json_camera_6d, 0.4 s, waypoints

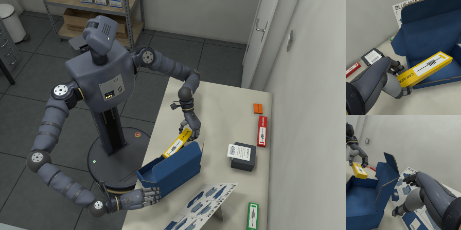R -106 340 1282, 55 15 82, 80 -39 -46, 90, tips 15 -5 125, 21 99 126, 4 100 126, -12 100 121, -28 100 105. L 66 108 1518, -31 74 60, -72 -59 36, 40, tips 16 -15 124, 21 -71 125, 4 -69 125, -13 -66 121, -28 -66 109. Base. Camera 1437, 1 -59 -81
{"right": {"position": [-0.106, 0.340, 1.282], "rotation": [-0.255, -0.906, 0.338, 0.797, -0.395, -0.457], "gripper": 0.090, "thumb": [0.015, -0.005, 0.125], "index": [0.021, 0.099, 0.126], "middle": [0.004, 0.100, 0.126], "ring": [-0.012, 0.100, 0.121], "little": [-0.028, 0.100, 0.105]}, "left": {"position": [0.066, 0.108, 1.518], "rotation": [-0.618, 0.320, -0.718, -0.721, -0.595, 0.356], "gripper": 0.040, "thumb": [0.016, -0.015, 0.124], "index": [0.021, -0.071, 0.125], "middle": [0.004, -0.069, 0.125], "ring": [-0.013, -0.066, 0.121], "little": [-0.028, -0.066, 0.109]}, "base": [0.000, 0.000, 0.000]}

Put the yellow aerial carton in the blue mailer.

{"right": {"position": [-0.106, 0.340, 1.281], "rotation": [-0.256, -0.906, 0.337, 0.797, -0.395, -0.458], "gripper": 0.090, "thumb": [0.015, -0.005, 0.125], "index": [0.022, 0.099, 0.125], "middle": [0.004, 0.100, 0.126], "ring": [-0.012, 0.099, 0.122], "little": [-0.028, 0.100, 0.105]}, "left": {"position": [0.015, 0.197, 1.464], "rotation": [-0.813, 0.188, -0.552, -0.525, -0.648, 0.552], "gripper": 0.026, "thumb": [0.016, -0.028, 0.122], "index": [0.021, -0.063, 0.124], "middle": [0.004, -0.066, 0.124], "ring": [-0.013, -0.064, 0.121], "little": [-0.028, -0.066, 0.109]}, "base": [0.000, 0.000, 0.000]}
